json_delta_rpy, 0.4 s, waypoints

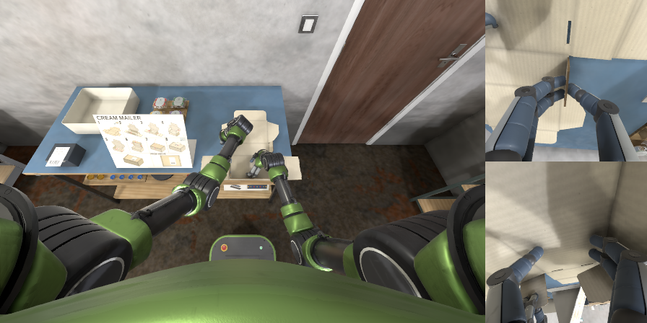R 524 -45 822, 2 43 -90, -98 17 6, 70, tips 0 -44 145, 12 43 147, -12 42 147. L 640 68 867, 20 -2 -98, 2 100 -2, 0, tips 0 8 145, 12 -8 146, -12 -7 146. Base. Head 0 62. Camera 96 -1 1696, 47 0 -88, 0 -100 0

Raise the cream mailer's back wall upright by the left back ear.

{"right": {"position": {"x": -3.9, "y": 1.0, "z": -13.6}, "rotation": {"roll": 0.0, "pitch": 1.2, "yaw": 0.0}, "grip": 0.65, "thumb": {"thumb_x": 0.0, "thumb_y": -9.4, "thumb_z": 0.1}, "index": {"index_x": 0.0, "index_y": 6.5, "index_z": 1.0}}, "left": {"position": {"x": -51.6, "y": -6.8, "z": -2.6}, "rotation": {"roll": 1.6, "pitch": -7.8, "yaw": 6.8}, "thumb": {"thumb_x": 0.0, "thumb_y": -11.2, "thumb_z": -5.5}, "index": {"index_x": 0.0, "index_y": 8.4, "index_z": -3.5}, "middle": {"middle_x": 0.0, "middle_y": 9.6, "middle_z": -4.3}}, "base": {"forward": -0.1, "left": -0.1, "turn_left": 0.0}}
